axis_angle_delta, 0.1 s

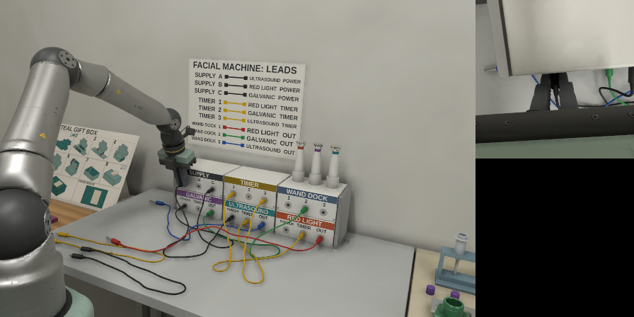R 670 164 110, 34 3 -94, 10 -100 0, 11. Base. Camera -280 -630 509, 82 51 -25, 53 -84 4

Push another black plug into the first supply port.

position: -0.1 0.0 0.1; gripper: 2.3
base: 0.0 0.0 0.0
